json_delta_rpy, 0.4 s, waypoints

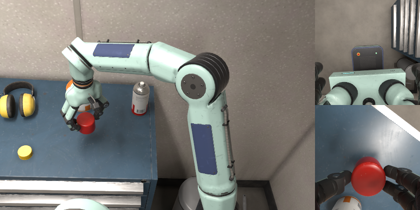R 446 -580 139, 1 0 -100, 87 50 1, 53, tips 0 -38 176, 15 37 177, -15 37 178. L 368 -15 358, 0 0 -100, 0 -100 0, 152, tips 0 92 177, 15 -91 178, -15 -91 178. Camera 328 93 1000, -11 -65 -75, -99 4 12

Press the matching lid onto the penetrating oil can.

{"right": {"position": {"x": -109.5, "y": -97.0, "z": 63.5}, "rotation": {"roll": 0.0, "pitch": 0.4, "yaw": 0.0}, "grip": 0.25, "thumb": {"thumb_x": 0.0, "thumb_y": 12.7, "thumb_z": -2.9}, "index": {"index_x": 0.0, "index_y": -9.6, "index_z": -1.9}, "middle": {"middle_x": 0.0, "middle_y": -10.1, "middle_z": -2.0}}, "left": {"position": {"x": -0.1, "y": 0.1, "z": 0.0}}}
